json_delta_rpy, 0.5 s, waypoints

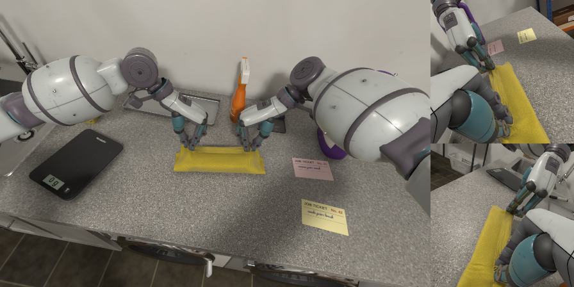R 752 -313 981, -19 -3 -98, -8 100 -1, 0, tips 20 47 154, 25 65 155, 5 61 155. L 721 -129 980, -19 -3 -98, -24 97 2, 0, tips 20 -49 154, 32 -63 155, 5 -62 155. Base. Camera 354 -244 1473, 61 6 -79, 18 -98 7

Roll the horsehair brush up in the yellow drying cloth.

{"right": {"position": {"x": 5.3, "y": -1.6, "z": -15.1}, "rotation": {"roll": -0.5, "pitch": -0.1, "yaw": 0.0}, "grip": 0.19, "thumb": {"thumb_x": 1.3, "thumb_y": -16.0, "thumb_z": -1.0}, "index": {"index_x": 3.6, "index_y": 21.1, "index_z": 1.1}, "middle": {"middle_x": 0.1, "middle_y": 29.3, "middle_z": 3.0}}, "left": {"position": {"x": 5.4, "y": 2.7, "z": -14.1}, "rotation": {"roll": 0.0, "pitch": -0.3, "yaw": 0.1}, "grip": 0.38, "thumb": {"thumb_x": 1.9, "thumb_y": 28.9, "thumb_z": 0.9}, "index": {"index_x": -0.4, "index_y": -39.2, "index_z": 2.0}, "middle": {"middle_x": 0.1, "middle_y": -43.1, "middle_z": 2.0}}, "base": {"forward": 0.1, "left": -0.1, "turn_left": 0.0}}
